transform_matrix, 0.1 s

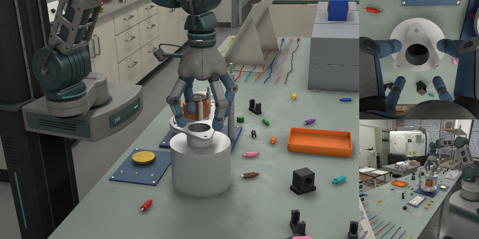R 529 -199 169, 0 0 -100, 61 79 0, 89, tips 0 -54 157, 55 0 158, 0 54 157, -54 0 157. Base. Camera 904 -1099 567, -40 83 -39, 91 42 -4
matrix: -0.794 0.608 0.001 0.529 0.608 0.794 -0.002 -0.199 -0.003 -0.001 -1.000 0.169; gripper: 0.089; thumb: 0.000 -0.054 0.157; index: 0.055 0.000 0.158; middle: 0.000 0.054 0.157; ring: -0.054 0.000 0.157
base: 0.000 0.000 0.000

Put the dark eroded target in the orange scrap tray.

matrix: -0.795 0.606 0.000 0.510 0.606 0.795 -0.003 -0.163 -0.002 -0.002 -1.000 0.200; gripper: 0.072; thumb: 0.000 -0.047 0.157; index: 0.048 0.000 0.158; middle: 0.000 0.047 0.157; ring: -0.048 0.000 0.157
